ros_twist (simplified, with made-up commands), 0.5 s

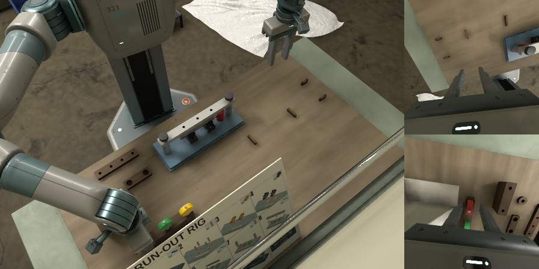R 697 -246 81, 0 0 -100, -99 -15 0, 50. L 393 369 176, 0 0 -100, 0 -100 0, 43. Base. Camera 959 -162 977, -46 20 -87, 45 89 -4

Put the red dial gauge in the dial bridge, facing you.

right_twist: {linear: {x: 0.009, y: 0.001, z: -0.010}, angular: {x: 0.00, y: 0.00, z: 0.00}}
right_gripper: {position: 0.050}
left_twist: {linear: {x: 0.000, y: 0.000, z: 0.000}, angular: {x: 0.00, y: 0.00, z: 0.00}}
left_gripper: {position: 0.043}
cmd_vel: {linear: {x: 0.000, y: 0.000}, angular: {z: 0.000}}
